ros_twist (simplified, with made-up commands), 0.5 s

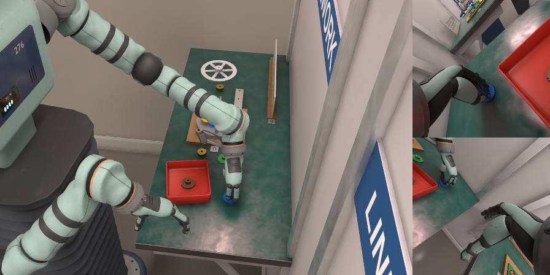R 408 -115 163, 0 0 -100, 96 26 0, 81, tips 13 -10 103, 18 89 104, 3 90 105. L 519 120 18, 0 1 -100, -36 93 0, 5, tips 13 -31 104, 21 -48 105, 5 -50 105. Base. Camera 614 -592 928, -16 70 -70, 97 23 1

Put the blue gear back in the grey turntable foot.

right_twist: {linear: {x: 0.000, y: 0.000, z: 0.000}, angular: {x: 0.00, y: 0.00, z: 0.00}}
right_gripper: {position: 0.081}
right_thumb: {thumb_x: 0.000, thumb_y: 0.000, thumb_z: 0.000}
right_index: {index_x: 0.000, index_y: 0.000, index_z: 0.000}
right_middle: {middle_x: 0.000, middle_y: 0.000, middle_z: 0.000}
left_twist: {linear: {x: -0.021, y: 0.052, z: 0.060}, angular: {x: -0.01, y: 0.00, z: 0.28}}
left_gripper: {position: 0.000}
left_thumb: {thumb_x: 0.000, thumb_y: 0.000, thumb_z: 0.000}
left_index: {index_x: 0.000, index_y: 0.000, index_z: 0.000}
left_middle: {middle_x: 0.000, middle_y: 0.000, middle_z: 0.000}
cmd_vel: {linear: {x: 0.000, y: 0.000}, angular: {z: 0.000}}
